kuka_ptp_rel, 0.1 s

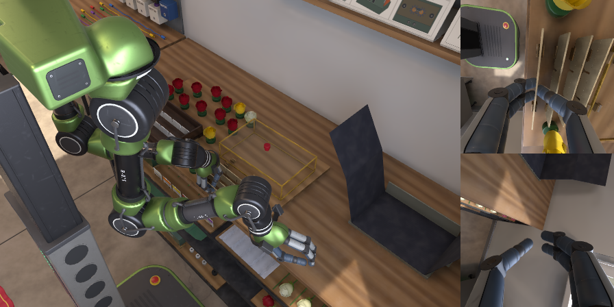R joints 58 -17 138 0 -110 0, 280 -537 246, 42 -67 -61, 33 -51 79, 13, tips 0 -15 146, 12 14 146, -12 14 147. L joints -55 -5 98 -39 -69 -118, 371 -67 48, 9 0 -100, 100 1 9, 0, tips 0 5 144, 12 -7 146, -12 -8 146. Torso joints 780. Base. Camera -203 -835 1164, 46 53 -71, 74 -68 -3

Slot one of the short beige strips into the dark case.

R: GRIP(12.2)
L: PTP_REL {A1 0.04, A2 -0.09, A3 1.38, A4 0.30, A5 -0.99, A6 -0.88}
